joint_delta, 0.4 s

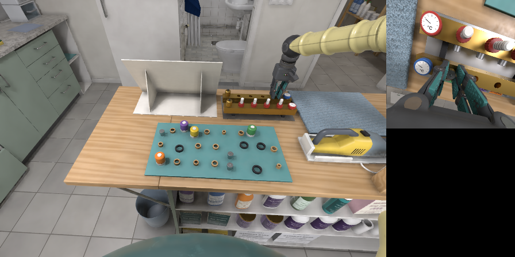R joints 120 37 30 73 -51 -63 18, 888 -447 77, 0 0 -100, 8 100 0, 19. Torso joints 652. Base. Camera 132 -5 622, 70 -3 -72, -4 -100 0

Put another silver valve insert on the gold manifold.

R499500500500500501500511 B500500500
